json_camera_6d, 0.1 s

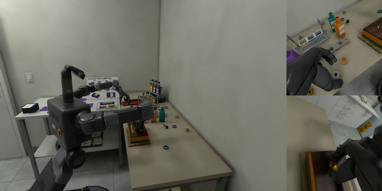R -23 264 1197, 0 95 32, -49 28 -83, 19, tips 15 30 124, 24 64 125, 6 63 125, -10 40 64, -21 39 58. L -187 83 1559, -6 100 -2, -100 -7 -2, 50, tips 15 -14 125, 24 -79 125, 6 -79 125, -10 -40 66, -21 -39 60. Base. Camera 719, 0 -95 -32
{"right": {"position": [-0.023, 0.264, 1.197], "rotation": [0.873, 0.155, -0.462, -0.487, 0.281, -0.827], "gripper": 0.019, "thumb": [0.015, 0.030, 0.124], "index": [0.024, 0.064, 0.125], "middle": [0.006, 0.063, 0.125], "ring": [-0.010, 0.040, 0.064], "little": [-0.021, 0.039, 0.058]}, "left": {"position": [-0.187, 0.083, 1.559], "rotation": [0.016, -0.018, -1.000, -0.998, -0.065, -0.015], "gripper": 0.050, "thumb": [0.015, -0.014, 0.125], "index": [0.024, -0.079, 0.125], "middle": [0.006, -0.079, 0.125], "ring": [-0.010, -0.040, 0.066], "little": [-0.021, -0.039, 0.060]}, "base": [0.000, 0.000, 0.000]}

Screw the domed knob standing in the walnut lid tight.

{"right": {"position": [-0.023, 0.264, 1.197], "rotation": [0.778, 0.200, -0.596, -0.628, 0.250, -0.737], "gripper": 0.004, "thumb": [0.018, 0.056, 0.115], "index": [0.022, 0.049, 0.121], "middle": [0.006, 0.052, 0.120], "ring": [-0.010, 0.040, 0.061], "little": [-0.021, 0.039, 0.056]}, "left": {"position": [-0.188, 0.083, 1.559], "rotation": [0.016, -0.017, -1.000, -0.998, -0.066, -0.015], "gripper": 0.049, "thumb": [0.015, -0.014, 0.125], "index": [0.024, -0.079, 0.125], "middle": [0.006, -0.079, 0.125], "ring": [-0.010, -0.040, 0.065], "little": [-0.021, -0.039, 0.060]}, "base": [0.000, 0.000, 0.000]}
